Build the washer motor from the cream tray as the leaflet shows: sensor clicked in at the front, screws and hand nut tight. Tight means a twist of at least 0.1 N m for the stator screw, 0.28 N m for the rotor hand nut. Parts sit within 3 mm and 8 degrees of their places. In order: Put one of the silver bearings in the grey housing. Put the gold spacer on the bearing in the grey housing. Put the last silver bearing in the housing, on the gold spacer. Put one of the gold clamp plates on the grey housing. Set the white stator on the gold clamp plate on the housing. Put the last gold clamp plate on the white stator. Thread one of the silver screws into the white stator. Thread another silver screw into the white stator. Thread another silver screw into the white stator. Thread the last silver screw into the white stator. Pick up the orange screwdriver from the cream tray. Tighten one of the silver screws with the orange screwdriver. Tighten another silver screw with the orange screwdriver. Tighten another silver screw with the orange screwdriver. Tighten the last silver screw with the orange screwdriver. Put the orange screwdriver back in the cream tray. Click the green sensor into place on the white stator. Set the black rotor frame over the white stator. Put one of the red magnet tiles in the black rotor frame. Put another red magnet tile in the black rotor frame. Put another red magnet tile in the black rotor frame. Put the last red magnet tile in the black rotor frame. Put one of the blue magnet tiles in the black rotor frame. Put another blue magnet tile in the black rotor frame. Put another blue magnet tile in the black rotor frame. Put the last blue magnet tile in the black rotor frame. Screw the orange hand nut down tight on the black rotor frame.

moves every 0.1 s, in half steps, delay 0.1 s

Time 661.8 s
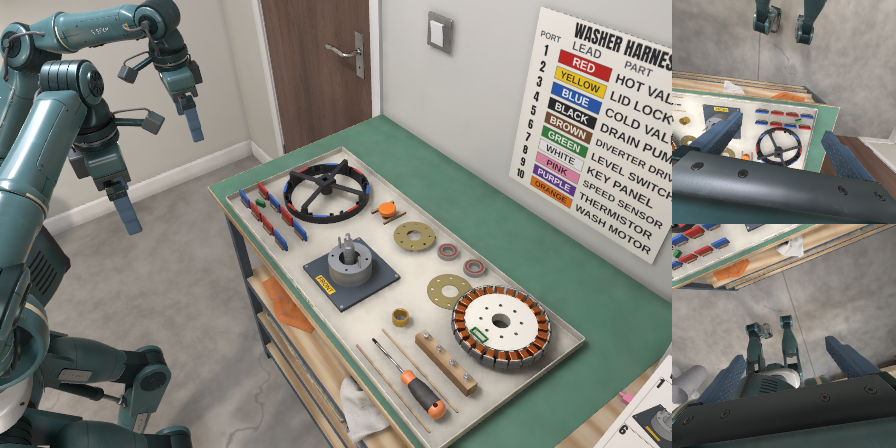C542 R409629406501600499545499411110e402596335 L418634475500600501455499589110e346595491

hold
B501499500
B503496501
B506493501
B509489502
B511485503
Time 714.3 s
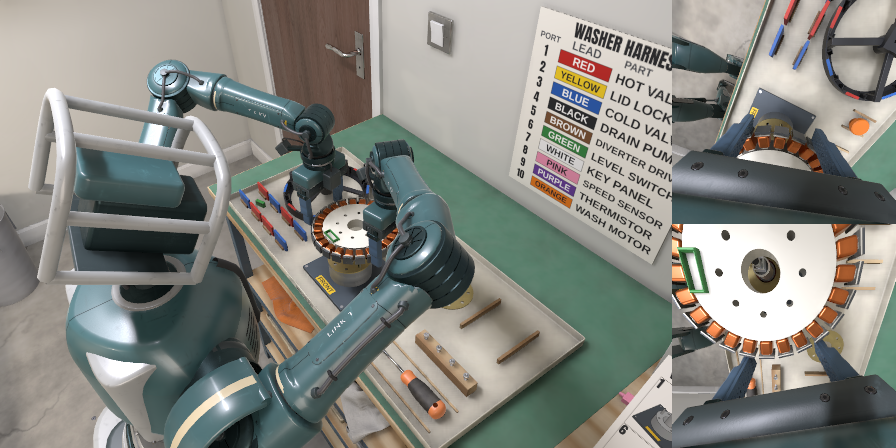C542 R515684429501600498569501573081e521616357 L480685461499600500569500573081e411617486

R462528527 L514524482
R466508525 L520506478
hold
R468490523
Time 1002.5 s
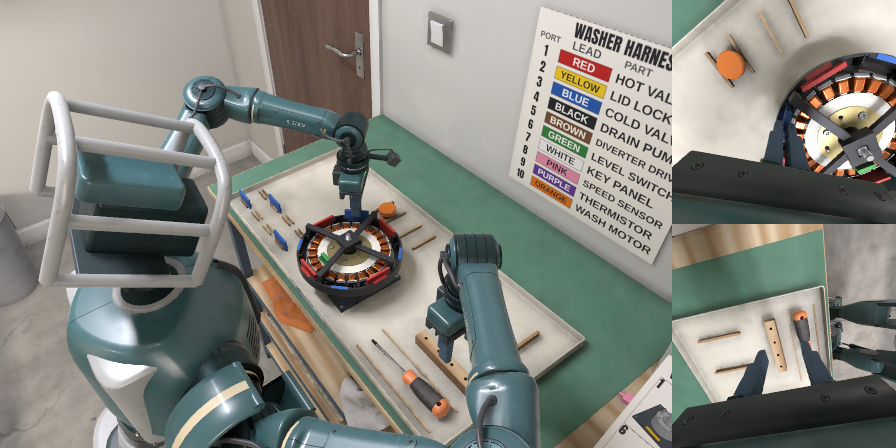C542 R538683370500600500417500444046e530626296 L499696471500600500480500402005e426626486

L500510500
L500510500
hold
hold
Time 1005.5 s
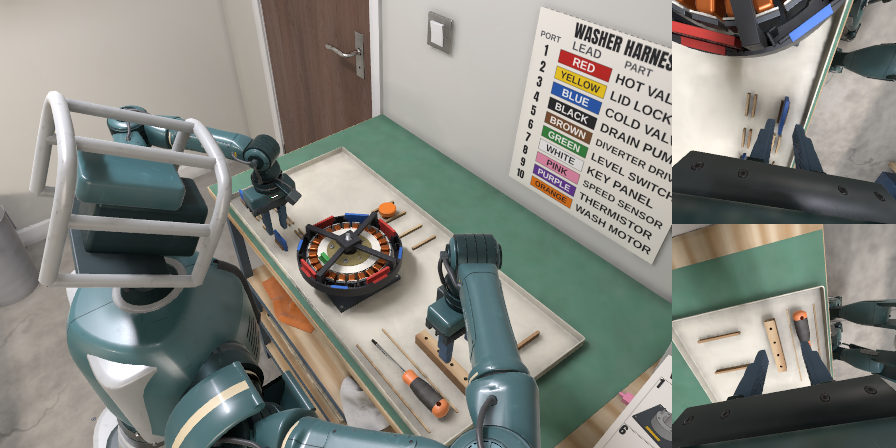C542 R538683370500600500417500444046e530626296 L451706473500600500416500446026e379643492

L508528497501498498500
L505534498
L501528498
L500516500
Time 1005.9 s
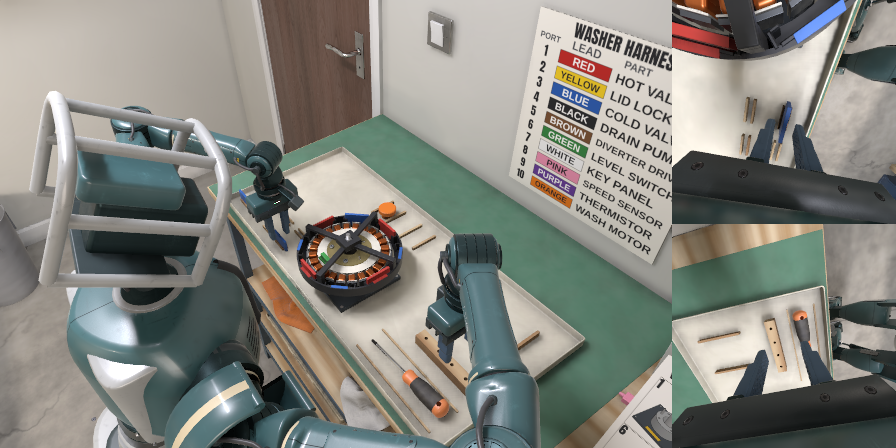C542 R538683370500600500417500444046e530626296 L452711473500600500416501445026e381644493

hold
L500500500
L498500499498500499474
hold
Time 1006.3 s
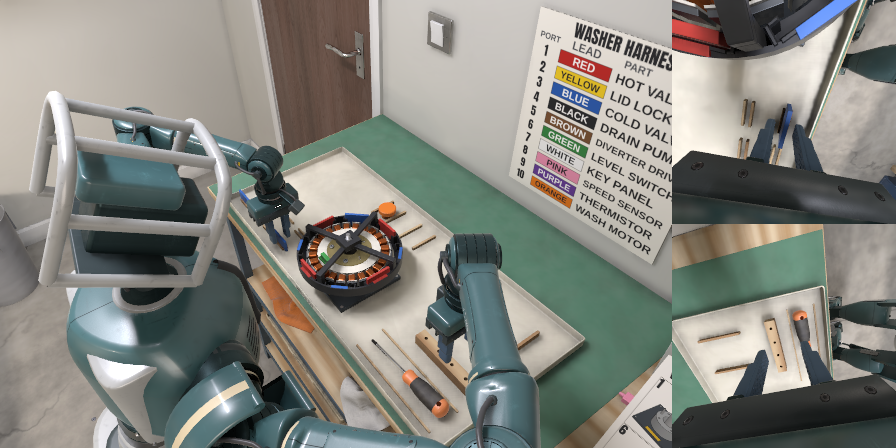C542 R538683370500600500417500444046e530626296 L452713473500600500416501445026e381644493

hold
hold
hold
hold
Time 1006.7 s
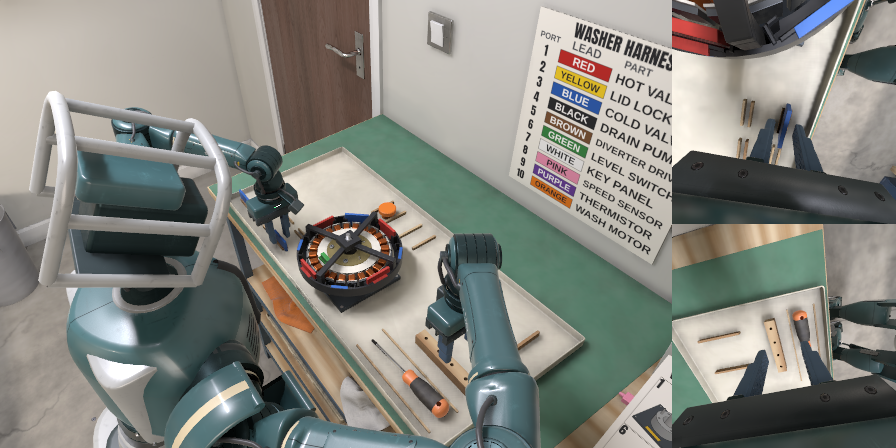C542 R538683370500600500417500444046e530626296 L452713473501600500416500445024e380645493

hold
hold
hold
hold
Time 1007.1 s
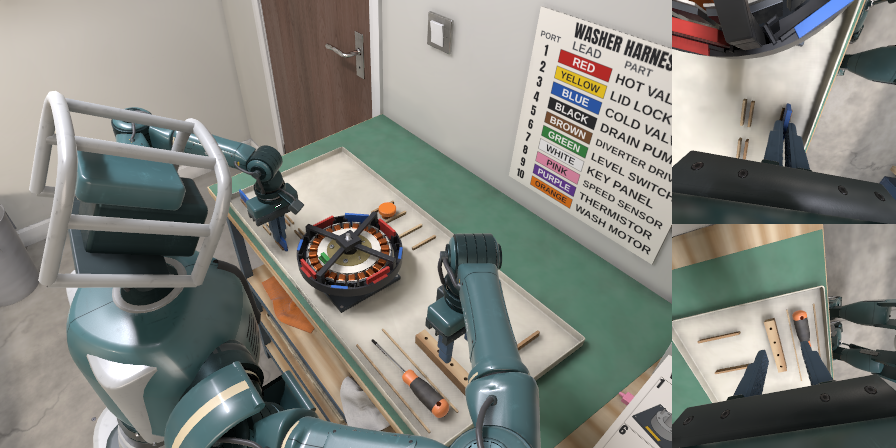C542 R538683370500600500417500444046e530626296 L452713473501600500416500445005e380645493

L502480501
L503458499
L501428498
L501404498
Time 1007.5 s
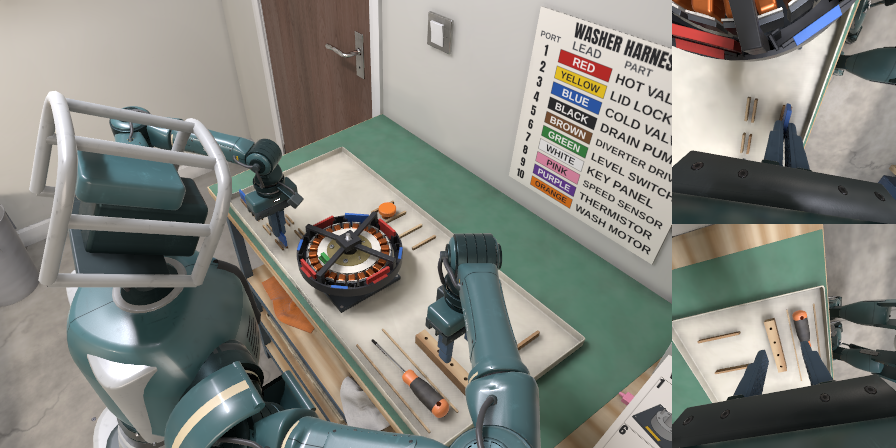C542 R538683370500600500417500444046e530626296 L452707473501600500416500445005e380644493

L508388492500508500500
L518390479499522502500
L537426453499550502500e557444498
L558470431499574502500e583442498
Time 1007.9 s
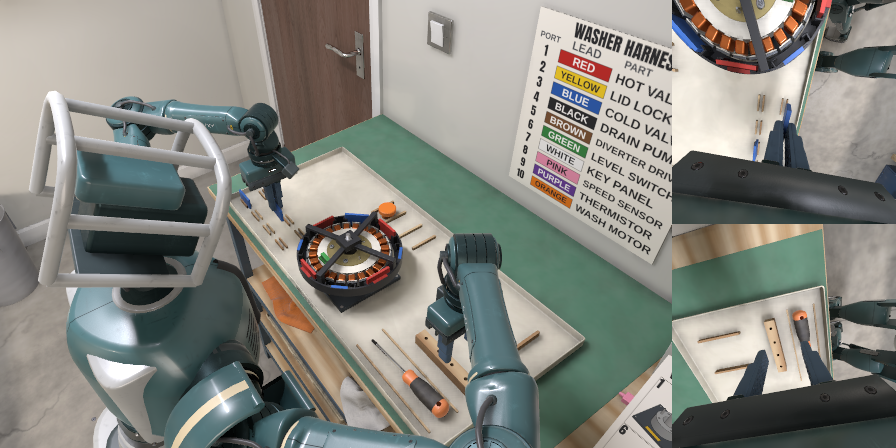C542 R538683370500600500417500444046e530626296 L455685470501600500411500455005e382638492

L560496425502580501500e588454496
L553504431500572500500e580470495
L540520447498556499500e562486496
L527534466498538499500
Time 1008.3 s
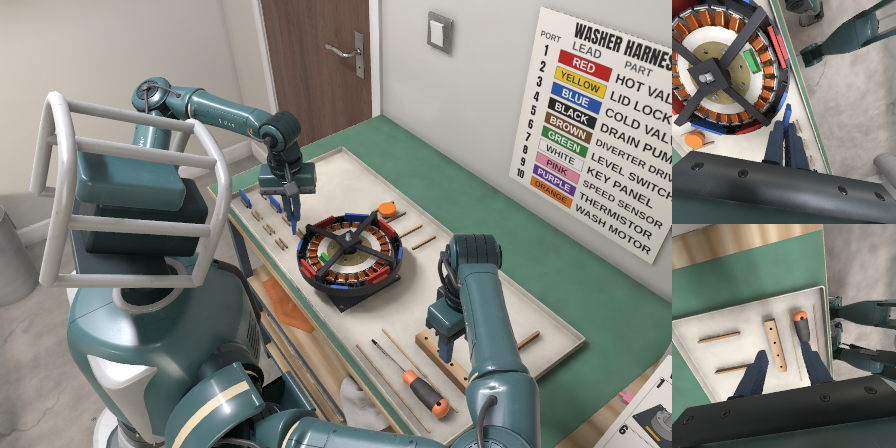C542 R538683370500600500417500444046e530626296 L466683455499600501400499508005e399628491

L513538484500520500500
L505530493
L503516499
L500506500
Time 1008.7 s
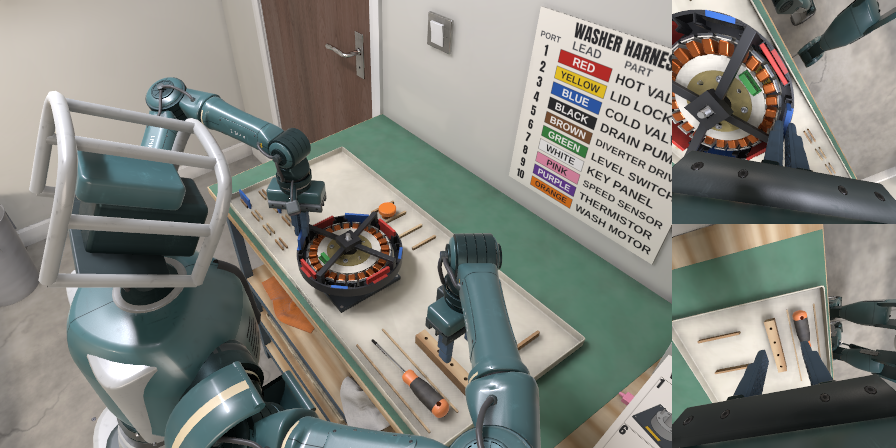C542 R538683370500600500417500444046e530626296 L469690451499600500402499521005e406628491

hold
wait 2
L499502502499498497500
L497504501
L498508499
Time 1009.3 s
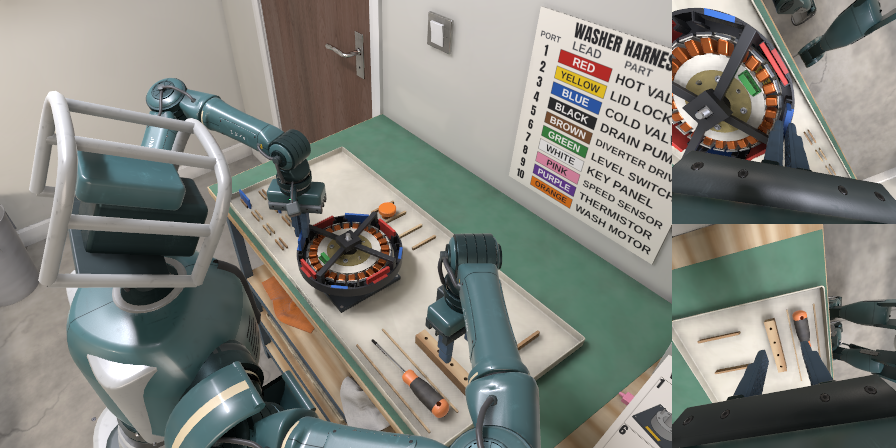C542 R538683370500600500417500444046e530626296 L469691452500600500402500520005e406629491

L501510498
L500512500
L500512500
L500510500
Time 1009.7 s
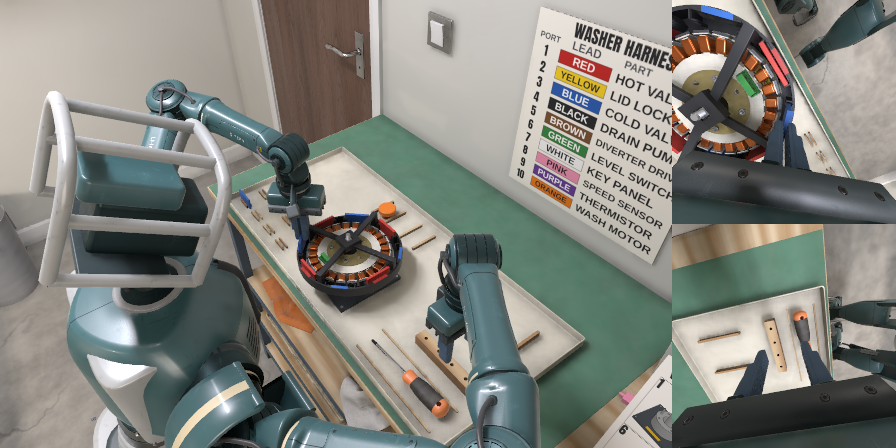C542 R538683370500600500417500444046e530626296 L469693451500600500402500520005e406630492

L500510500
L500510500
L500512500
L500512500
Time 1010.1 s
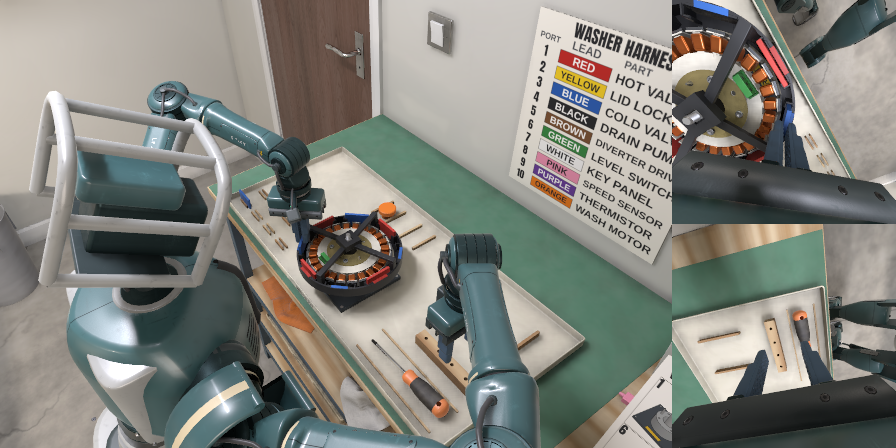C542 R538683370500600500417500444046e530626296 L469695451500600500402500520005e406631492

L500510500
L502510501
L502510501
hold
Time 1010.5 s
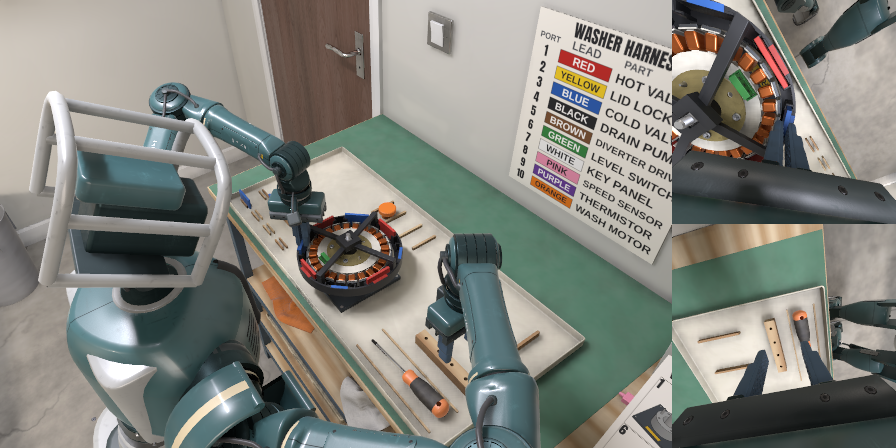C542 R538683370500600500417500444046e530626296 L469698451500600500402500520005e406632492

L500502500
hold
hold
L500502500500500500513
hold
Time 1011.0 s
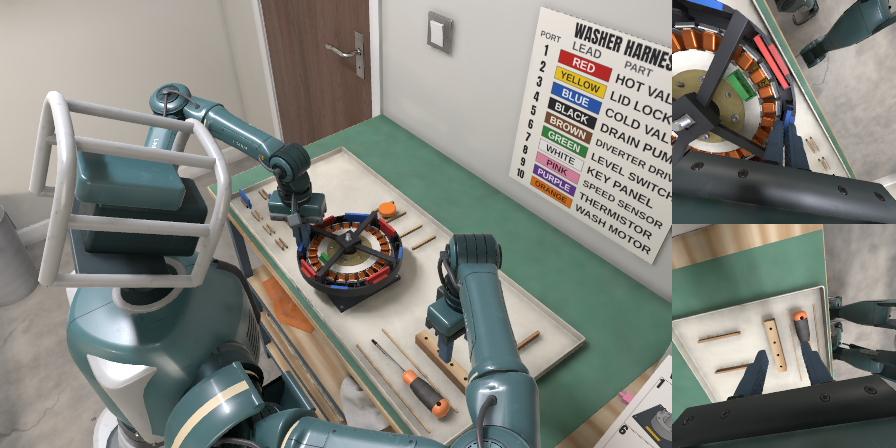C542 R538683370500600500417500444046e530626296 L469698451500600500402500520005e406632492

hold
hold
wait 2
L499480502500498500500
L497462507500496500508
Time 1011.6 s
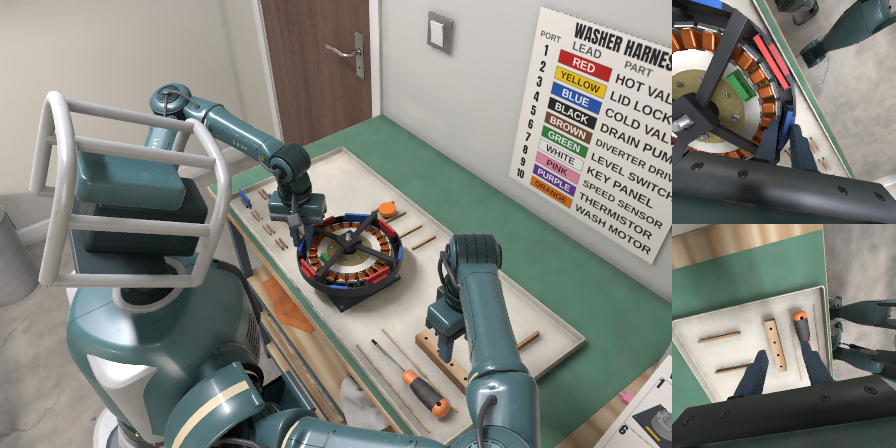C542 R538683370500600500417500444046e530626296 L469698451500600500402500520018e406632492

L486452533500488500500e461488499
L475454563500476500500
L463470593500464500500
L453492610500456500500
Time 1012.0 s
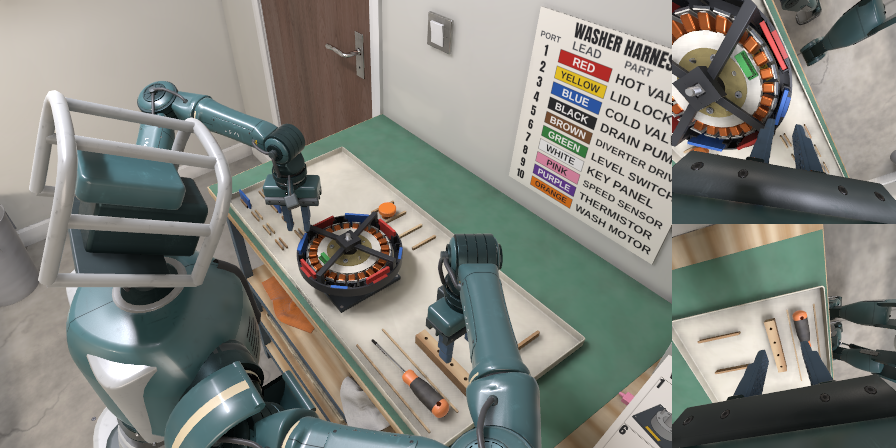C542 R538683370500600500417500444046e530625296 L466689458501600500401501511026e399631492

L449502620499454502500
L449502620501454503500
L449502620501452503500e439530491
L450508618502454501500e452526490
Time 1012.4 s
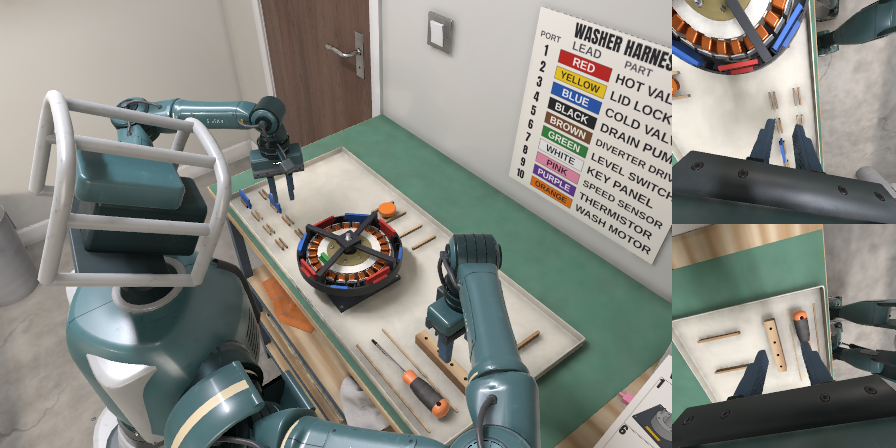C542 R538683370500600500417500444046e530625296 L456688483501600499402500478026e382640492

L457530606502460501500e462528493
L466554585502466501500e474528495
L478568556502478501500e484522497
L488570528502490501500e492516499
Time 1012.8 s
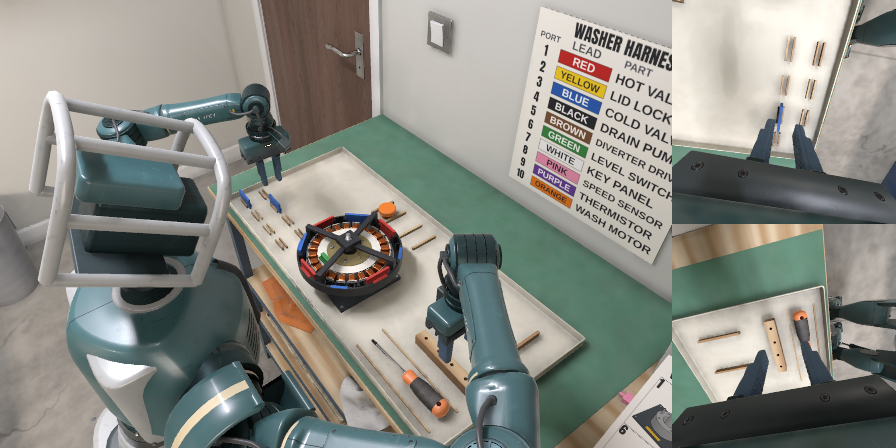C542 R538683370500600500417500444046e530625296 L447694504501600499413500450026e373646491

L496556509502496501500e500508500
L500536504
L502516501
hold
